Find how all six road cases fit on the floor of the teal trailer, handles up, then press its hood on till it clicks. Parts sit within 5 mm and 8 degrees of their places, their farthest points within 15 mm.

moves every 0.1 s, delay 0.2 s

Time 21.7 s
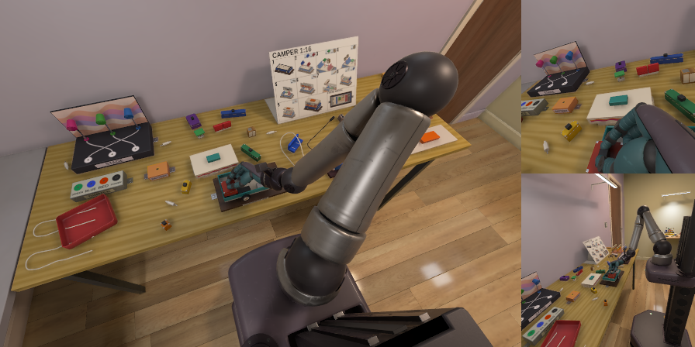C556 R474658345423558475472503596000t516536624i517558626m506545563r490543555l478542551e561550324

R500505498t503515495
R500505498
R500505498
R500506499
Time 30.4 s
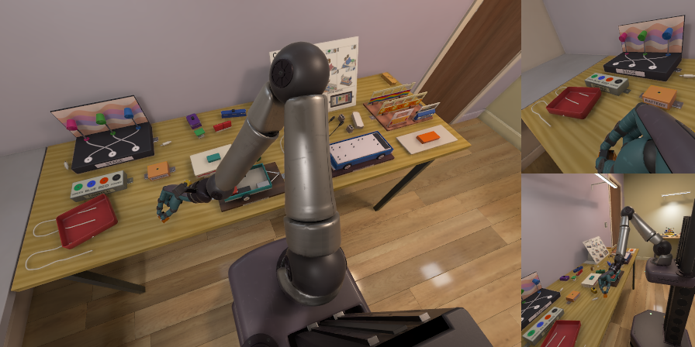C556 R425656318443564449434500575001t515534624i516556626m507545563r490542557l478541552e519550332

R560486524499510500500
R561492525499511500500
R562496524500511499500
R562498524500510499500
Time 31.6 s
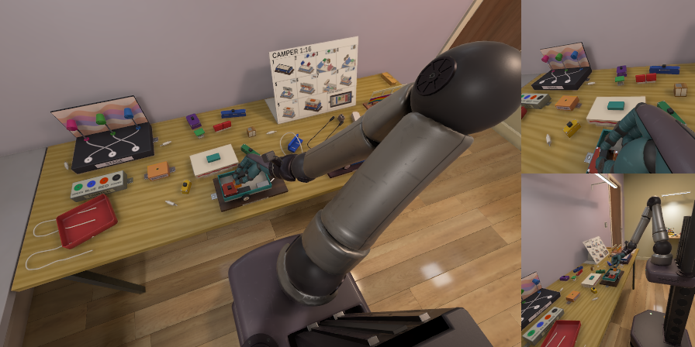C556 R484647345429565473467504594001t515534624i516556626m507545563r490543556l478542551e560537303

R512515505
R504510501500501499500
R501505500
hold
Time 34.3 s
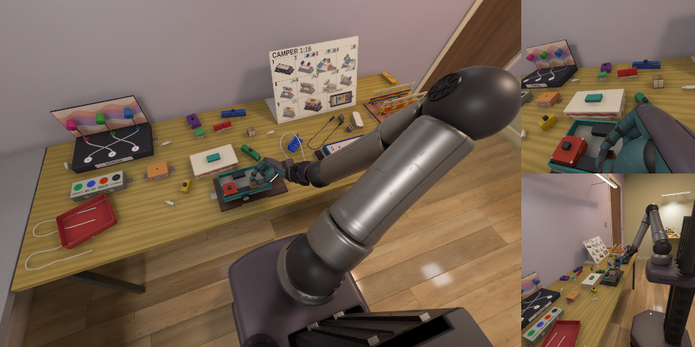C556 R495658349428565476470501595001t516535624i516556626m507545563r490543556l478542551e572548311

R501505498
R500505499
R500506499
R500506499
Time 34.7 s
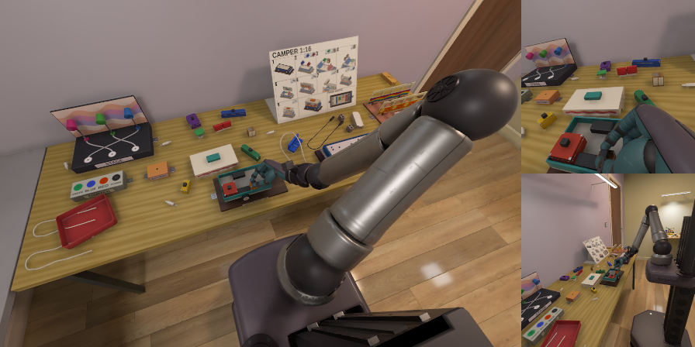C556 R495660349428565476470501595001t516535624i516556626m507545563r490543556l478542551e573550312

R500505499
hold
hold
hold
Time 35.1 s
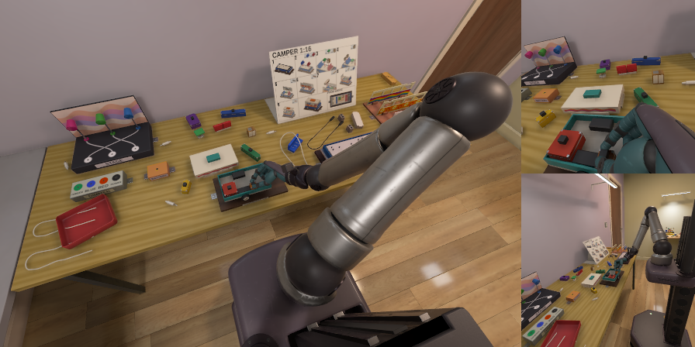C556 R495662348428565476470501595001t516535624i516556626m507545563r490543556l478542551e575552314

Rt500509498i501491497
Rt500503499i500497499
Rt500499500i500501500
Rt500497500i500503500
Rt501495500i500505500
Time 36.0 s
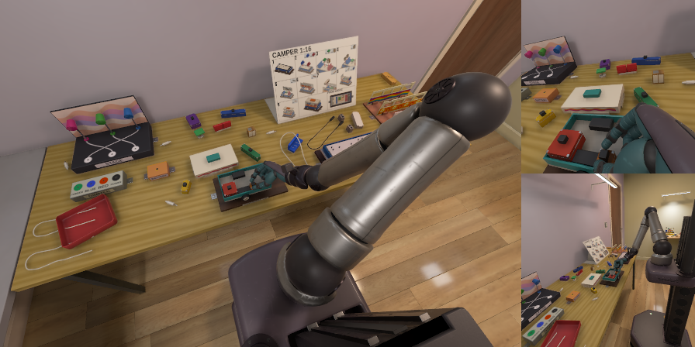C556 R495662348428565476470501595009t516529624i516562626m507544563r490543557l478542551e575552314

Rr500501503l501498503
Rm499500502r500500502l501499503
Ri500499500m499500502r500500502
Rm500500502
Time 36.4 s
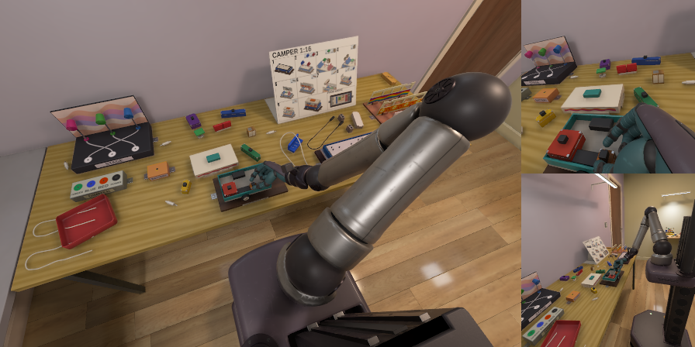C556 R495662348428565476470501595009t515530625i515564626m507543570r490541563l479539557e575552314

Rm500500502r500499501l500500501
R500499499t500499500i500501500m500500502r500499501
R500493499
R500486500500501500500t500497500i500503500m500501501
R499479504500505501500
R497475509500510502500
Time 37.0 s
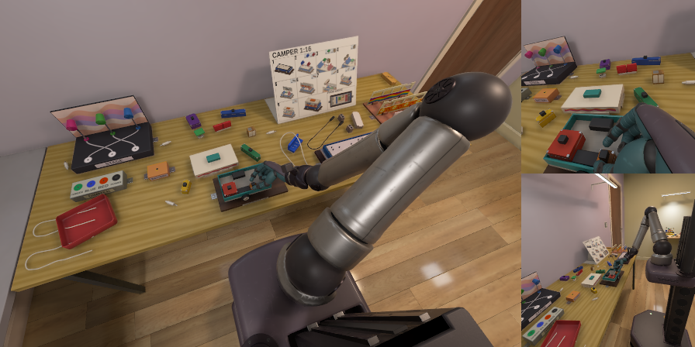C556 R495662348428565476470501595010t515529625i515565626m506543573r490540566l479539559e574552314

R494476520500516503500
R492479530499520503500
R490484539500522503500
R488488543500522503500
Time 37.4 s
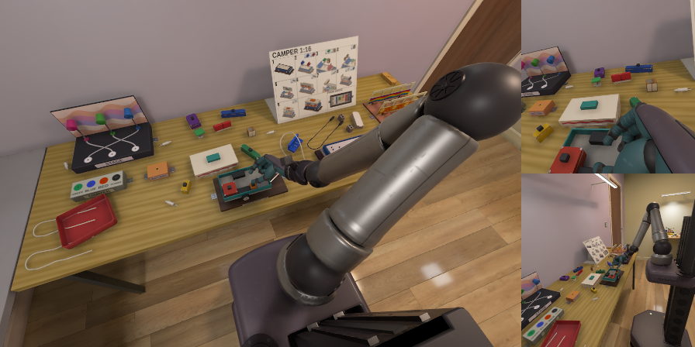C556 R494654352425564484480500598013t515527625i515567626m506544574r490540566l479539559e570545308

R487492545501523503500
R487495545500524503500
R487497546500524502500
R487498546501524501500
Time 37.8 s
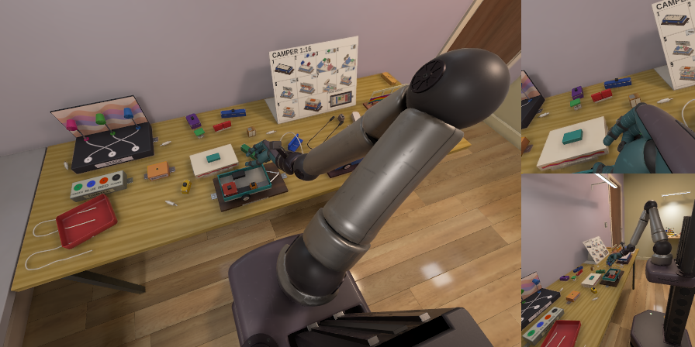C556 R489649367421561504505501600014t515527625i515567626m506544574r490540566l479539559e561542312

R487498546501524500500
R487499546501524500500
R486499547500524500500
R486500547500524499500
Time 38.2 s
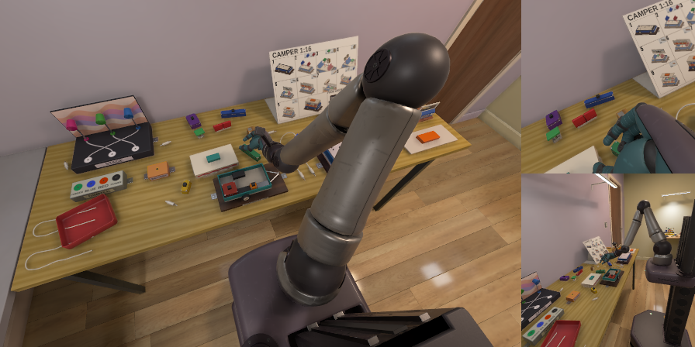C556 R485648384424559526533501594014t515527625i515567626m506544574r490540566l479539559e547542320

R485499546500524499500
R485499546499524498500
R485500546499524498500
R485502546498524498500
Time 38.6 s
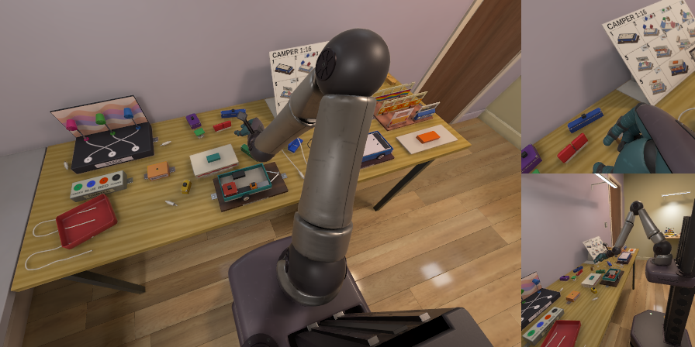C556 R480648402434559547558500581014t515527625i515567626m506544574r490540566l479539559e532544326

R485504546497524498500e462523520
R485505546497524497500e466528523
R486508546496523497500
R487511545496523498500
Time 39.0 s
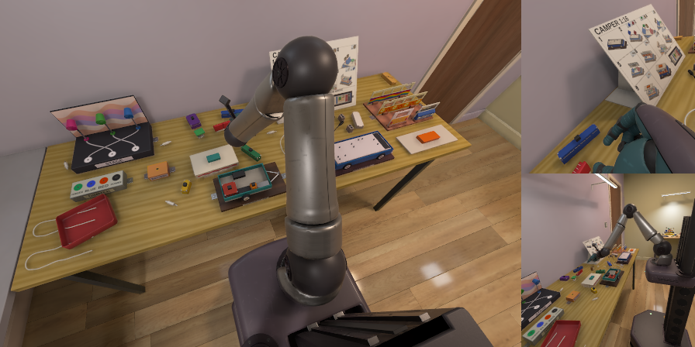C556 R475649419451562562579500562014t515527625i515567626m506544574r490540566l479539559e517549331

R488515542495523498500
R489519538495522498500
R491521531496519499500
R493521524497516499500
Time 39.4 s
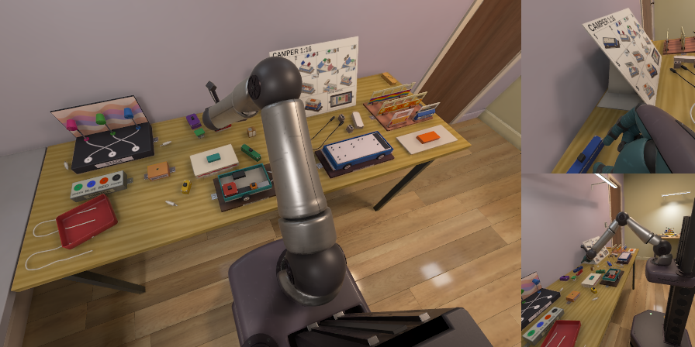C556 R471653435472566569593500538014t515527625i515567626m506544574r490540566l479539559e506563340

R496517516498512500500
R498513509498508500500
R501507504
R501502502500502500500
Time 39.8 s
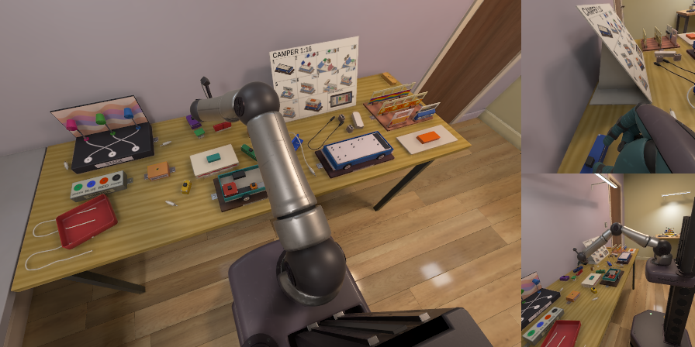C556 R468661445487570570598500518014t515527625i515567626m506544574r490540566l479539559e498579347

hold
hold
R501499499
hold
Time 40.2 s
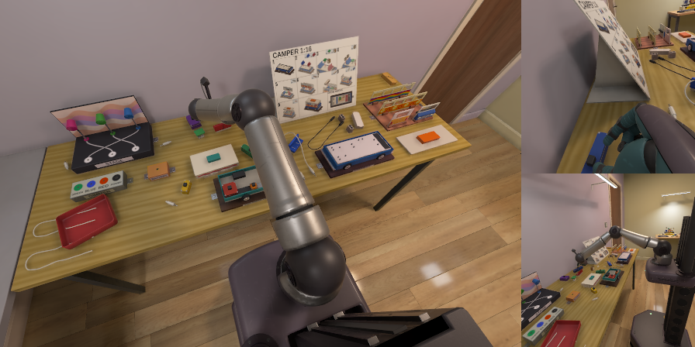C556 R468663446490571570599500514014t515527625i515567626m506544574r490540566l479539559e497583348

hold
R502499499
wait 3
R501502504
R501505508
R500510512
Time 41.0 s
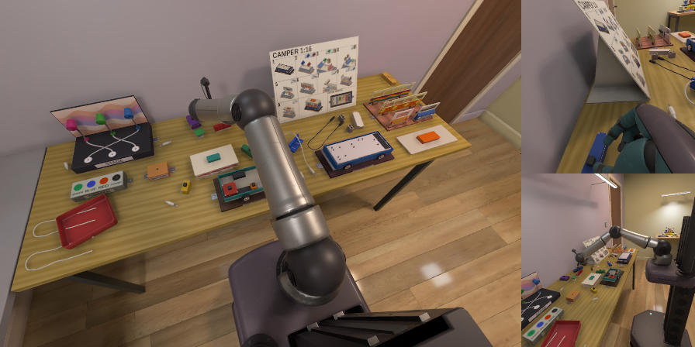C556 R469663446490571570599500514014t515527625i515567626m506544574r490540566l479539559e497583348

R499513514
R499514513
R500514511
R501512507
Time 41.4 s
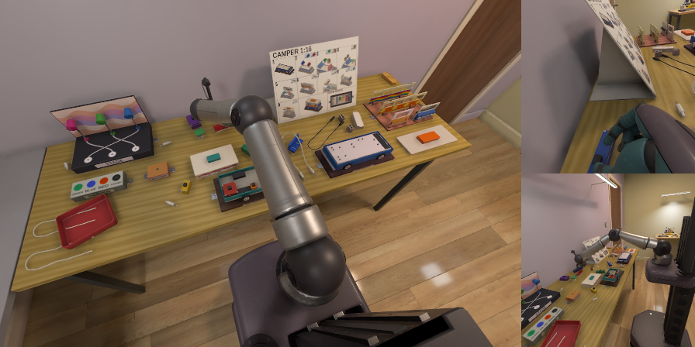C556 R468666451490571570599500514014t515527625i515567626m506544574r490540566l479539559e496588349

R501509505
hold
R501502500
hold
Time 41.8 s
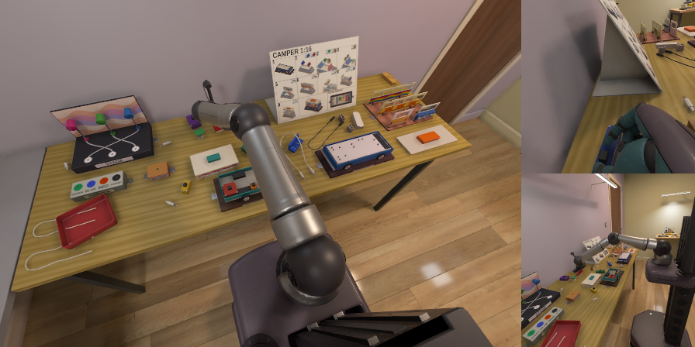C556 R468671453490571570599500514014t515527625i515567626m506544574r490540566l479539559e495595350

Rt499507500i500493500
Rt499507500
Ri501493500
Rt500506499i501497499
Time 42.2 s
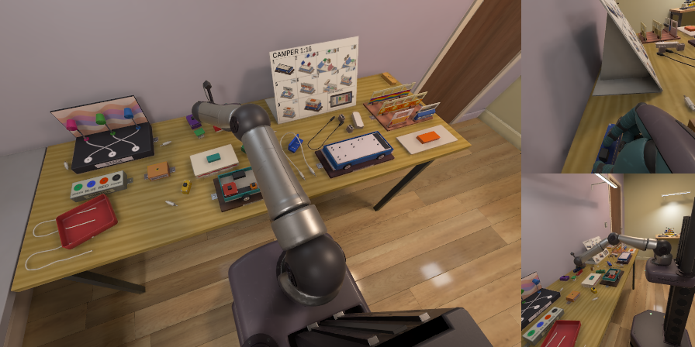C556 R468671453490571570599500514009t515530625i515563626m506544574r490540566l479539559e495595351

Ri500499499
Rt500503499i501494499
Rt500506498i501489497m500500498r500500498l500501499
Rt500509497i502486496m500500497r500500497l501500497
Rt500507498i501492497m500500497r500500497l501500497
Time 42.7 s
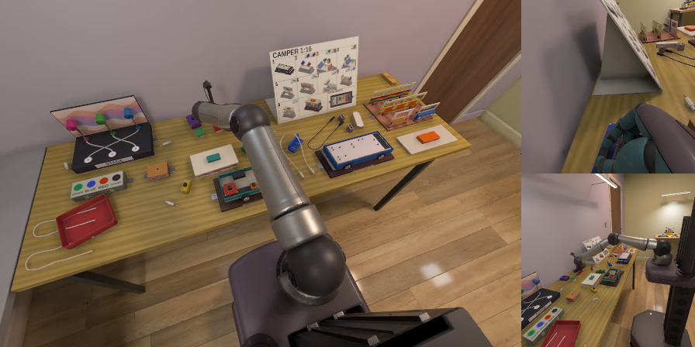C556 R468671453490571570599500514003t516535624i516561626m506544574r490540566l479539559e495595351

Rt500506498i501494498m500500497r500500497l501500497
Rm500500497r500500497
Rm500500497l500501498
Rm500500497r500501498
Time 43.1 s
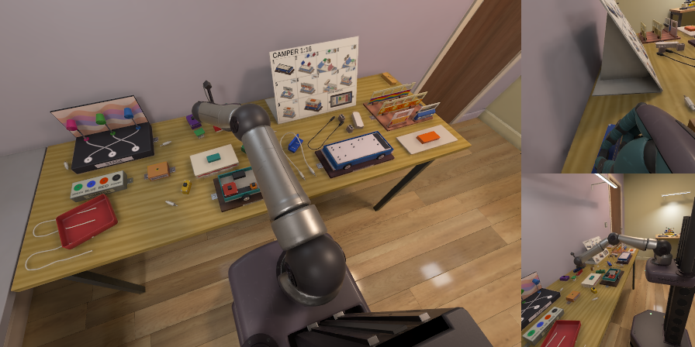C556 R468671453490571570599500514002t516534624i516558626m506544570r490540562l479539556e495595351

hold
R501498500
R501492500
R501485499
R501473498
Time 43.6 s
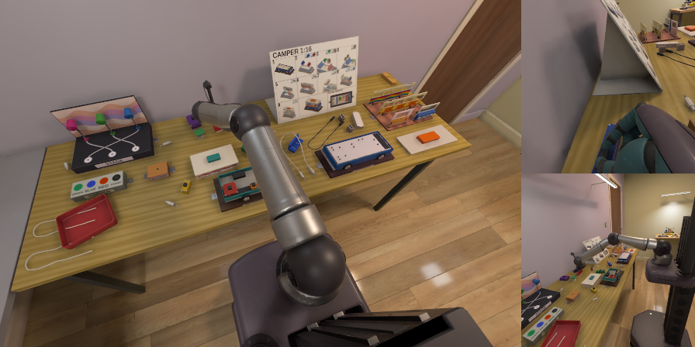C556 R468671453490571570599500514003t515534624i516558626m506544567r490541560l479540554e495595351

R502464495500499501500
R505456486
R508454473500498500500
R511460459500497500500
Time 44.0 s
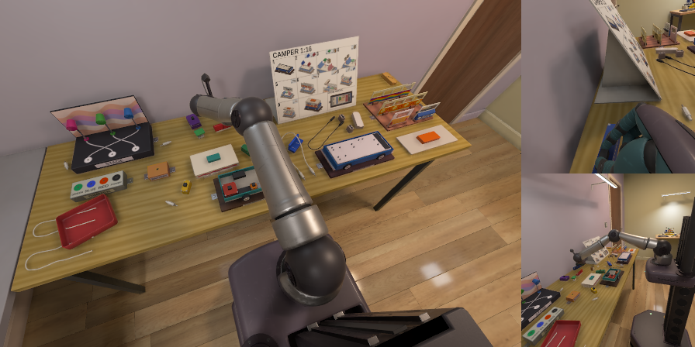C556 R468662453490570570599500515003t515534624i516558626m506544567r490541560l479540554e496590350

R514469448499497500500i501493498r500501499l500501500
R516479441499497500500t501508498i501492498m500500499l500501499
R517486437499497500500t501509497i501491497m500500498r499501498
R517492435500497500500t501510497i502490497m500500497l500501498
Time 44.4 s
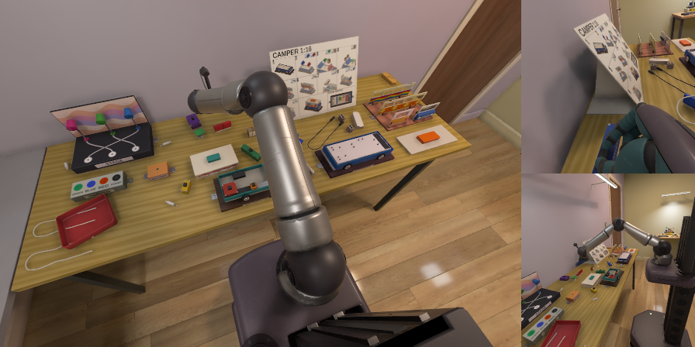C556 R471649439487571570598500518003t515534624i516558626m506544567r490541559l479541554e503570344

R517496435500497500500t501512497i502489496r500501498
R517499435500497500500i502488496r500501498
R517500435499497500500l500500499
R517500435499497500500t502513496m500501499
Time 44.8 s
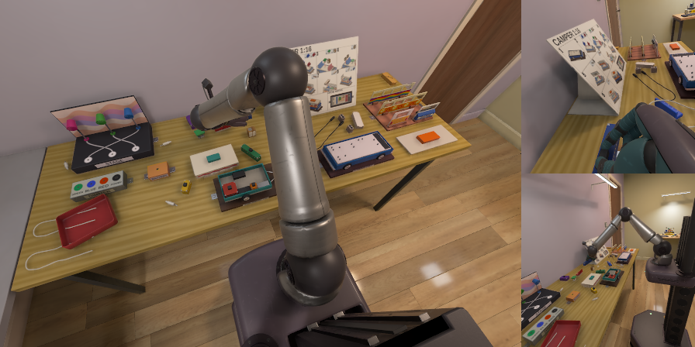C556 R477646417484570569598500522002t515534624i516558626m507544564r490542557l478542552e508554333

R517500435
R517500435500498500500
R516501435500497500500
R516501435500497500500
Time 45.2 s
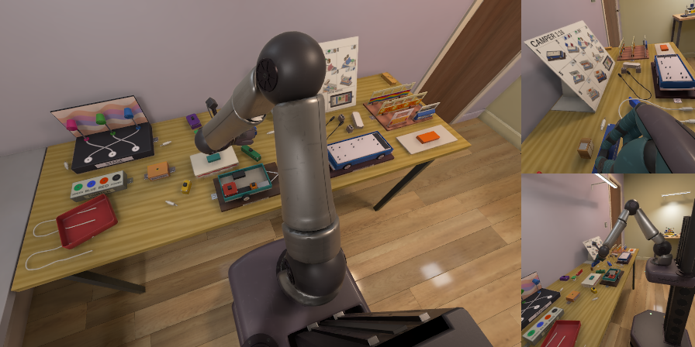C556 R483646394482571569597500525002t516534624i516558626m507545563r490543556l478542551e512543323

R516503436499497500500
R516504437499497500500
R516507441
R514509449500498500500
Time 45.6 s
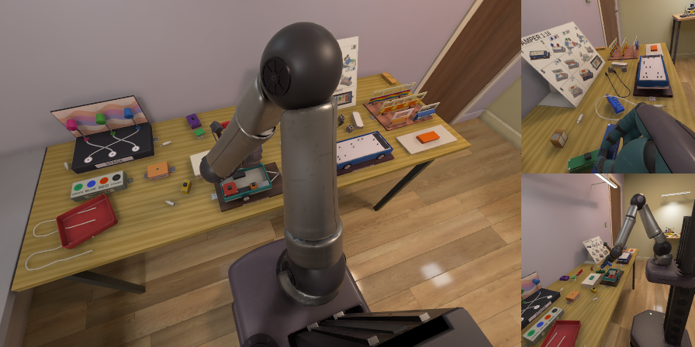C556 R488646372479570568596500529002t516534624i516558626m507545563r490543556l478542551e513537313

R511513459500498500500
R507515474
R504515487t501508497i502491497
R502511495t501505498i501494498m500499501
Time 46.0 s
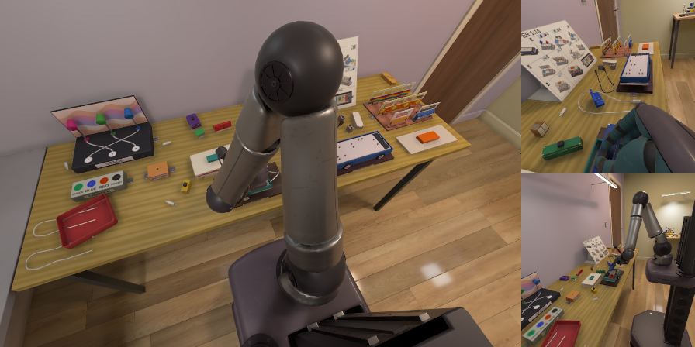C556 R493650355478570567595500531002t516534624i516558626m507545563r490543556l478542551e512534308

Rm500499502r500500501l501499501
Rm500499502r500499502l501499502
R501499500m500500502
hold
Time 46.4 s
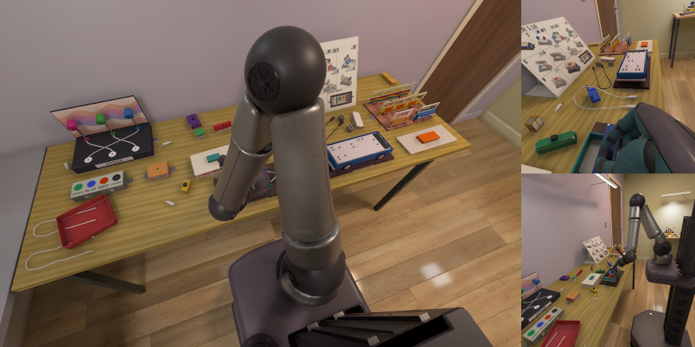C556 R493653353477571567595500532003t516533624i516558626m507544564r490543557l478541552e508537312

hold
R501500500499501500500
R501502501499501501500
R501503501499501501500
R502504500
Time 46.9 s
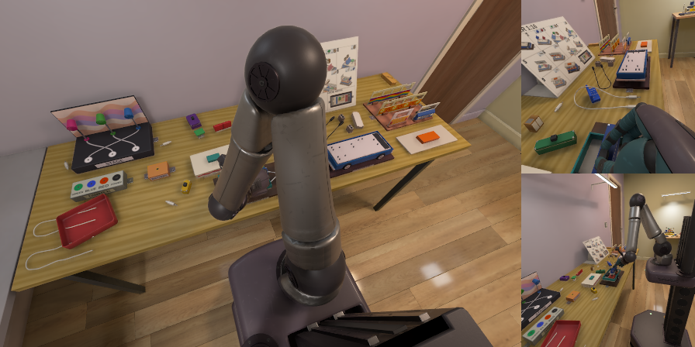C556 R493653353478571567595500531003t516533624i516558626m507545566r490542558l479541553e508537312

R502504499
R501505499
R500505498
R498505498
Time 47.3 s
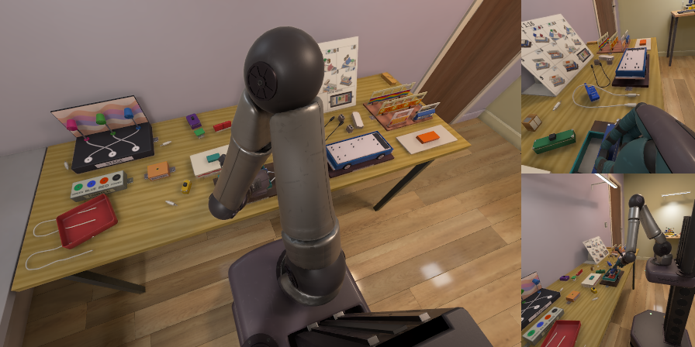C556 R493655353478571566595501530003t516533624i516558626m507545566r490542558l479541553e508538313

R499505498
R500505499
R501505499
R502505500
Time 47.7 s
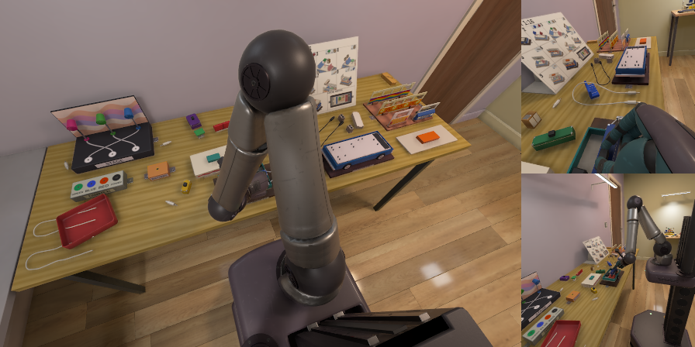C556 R492657353478571566595501531003t516533624i516558626m507545566r490542558l479541553e506539315

R502505499
R502505499
R502505499
R502505499
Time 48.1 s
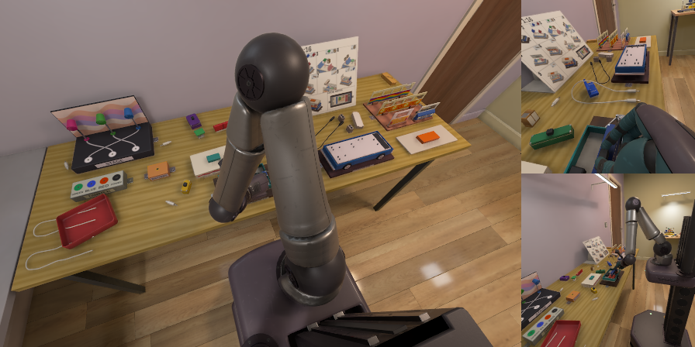C556 R493659353478571566595501531003t516533624i516558626m507545566r490542558l479541553e505541317

R502506499
R501506499
R501504499
R501502499
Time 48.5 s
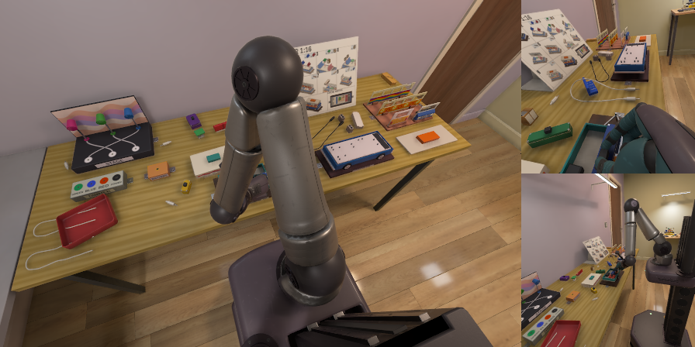C556 R493661353478571566595501531003t516533624i516558626m507545566r490542558l479541553e503543319

hold
hold
hold
Rt500504499i500496499
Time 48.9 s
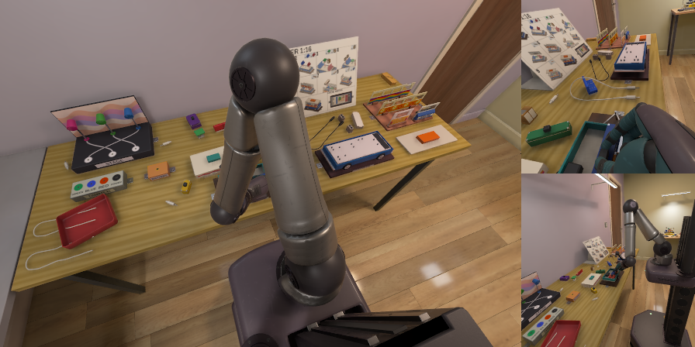C556 R493662353478571566595501531003t516533624i516558626m507545566r490542558l479541553e502544320

Rt500501500i500499500
Rt500498500i500502500
Rt500496500i500503500
Ri500504500
Ri499505500m500500501r500500501l500500501
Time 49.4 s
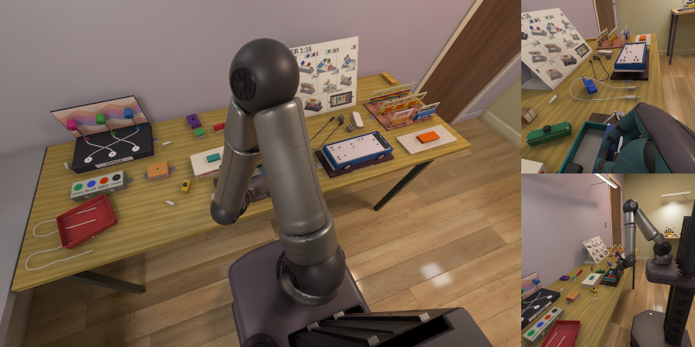C556 R493662352478571566595501531005t515532624i516560626m507545566r490542558l479541553e502544320

Rm500500502r500499504l500500503
Rr500499505
Rm500500502r500499503
Rm500500502r500500502l500500501
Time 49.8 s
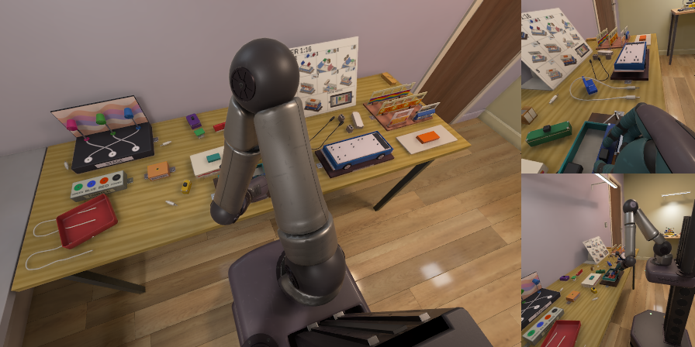C556 R493662352478571566595501531010t515529624i515564626m507545567r490541561l478541555e502544320

Rm500500502l500499501
Rm500500502
hold
Ri500500499m500499501l501500501
hold
Rt500499500i500502500m500499501
R501495499m499500502r500500501l500499501
R501488500t500498500
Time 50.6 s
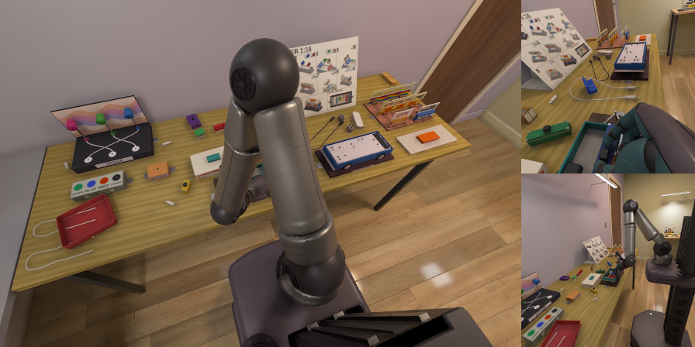C556 R493662352478571566595501531010t515529624i515564625m507544571r490541564l479540558e502544320

R502481506498497500500m500500502r500500502l500500501
R505477514496493499500l500500501
R509479528494488497500m500500501
R511484540493484496500
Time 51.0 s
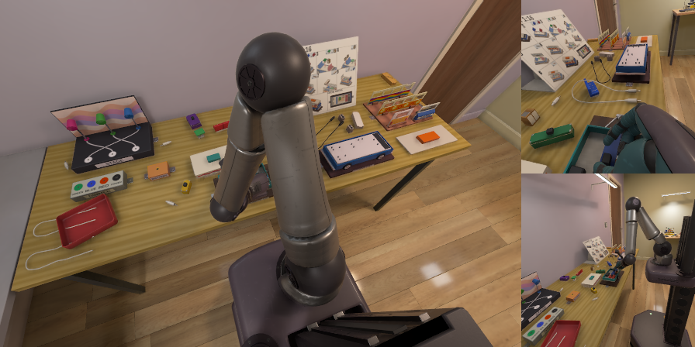C556 R493658354477572565595501532013t515527624i515567625m506543573r490541566l479539559e505541317

R513490550492481495500
R514495554491480494500
R512502554492480494500
R509508553492480494500
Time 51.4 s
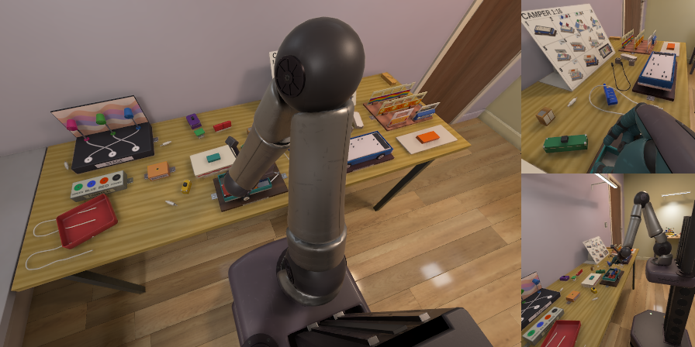C556 R496653367469579553587501550013t515527624i515567625m506543574r490541566l478539559e517534309

R504514545493482494500
R500518536495484494500
R496519524496488496500
R495516514498492497500
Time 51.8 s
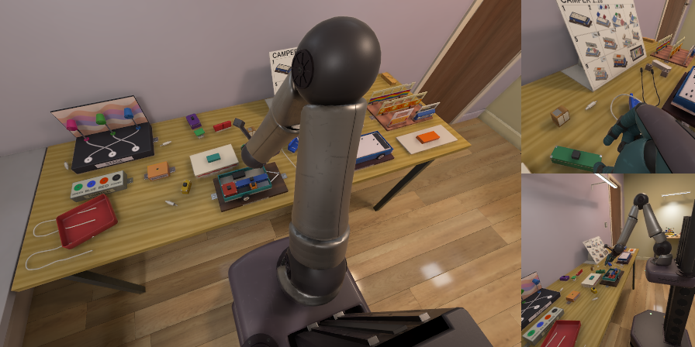C556 R498657384465586537573500568013t515527624i515567625m506543574r490541566l478539559e523535312

R496510507499495498500
hold
hold
hold
